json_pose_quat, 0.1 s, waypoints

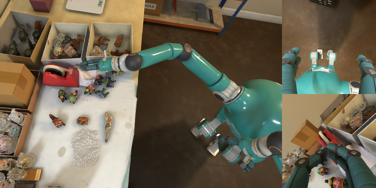R 674 -739 126, 64 -67 -38, -72 -35 -60, 0, tips 0 -6 145, 12 4 146, -12 4 147. L 436 -56 131, 0 0 -100, 0 -100 0, 126, tips 0 75 145, 12 -74 147, -12 -74 147. Camera 830 -296 825, -35 -24 -91, -75 65 12
{"right": {"position": [0.674, -0.739, 0.126], "rotation": [0.028, 0.605, -0.569, 0.557], "gripper": 0.000, "thumb": [0.000, -0.006, 0.145], "index": [0.012, 0.004, 0.146], "middle": [-0.012, 0.004, 0.147]}, "left": {"position": [0.436, -0.056, 0.131], "rotation": [0.001, 1.000, 0.000, 0.000], "gripper": 0.126, "thumb": [0.000, 0.075, 0.145], "index": [0.012, -0.074, 0.147], "middle": [-0.012, -0.074, 0.147]}}

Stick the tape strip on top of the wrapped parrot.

{"right": {"position": [0.673, -0.731, 0.126], "rotation": [0.030, 0.606, -0.567, 0.557], "thumb": [0.000, -0.003, 0.144], "index": [0.012, 0.003, 0.145], "middle": [-0.012, 0.001, 0.145]}, "left": {"position": [0.436, -0.056, 0.130], "rotation": [0.000, 1.000, 0.000, 0.000]}}
